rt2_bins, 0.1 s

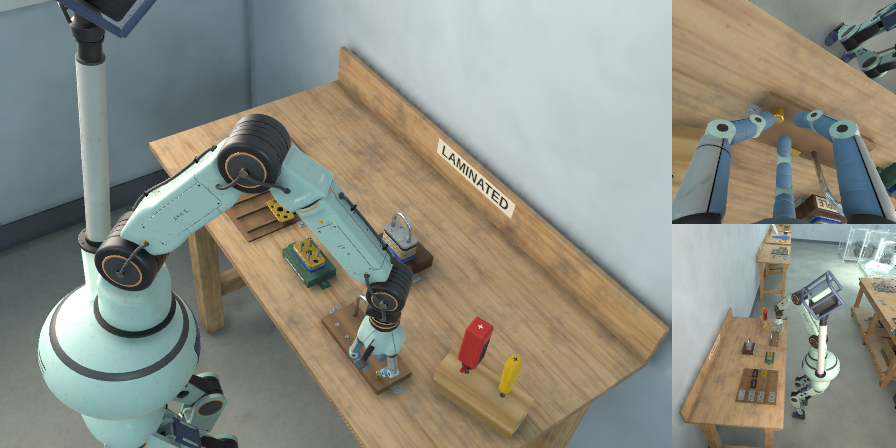R 395 -260 63, 0 1 -100, -19 98 1, 27, tips 0 -21 146, 19 11 147, -18 11 147. Base. Camera -16 -995 1317, 26 65 -71, 94 -33 5

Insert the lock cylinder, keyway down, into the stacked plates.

0 129 127 127 128 128 131 207 128 128 128 128 128 128 128 128 128 128 128 128
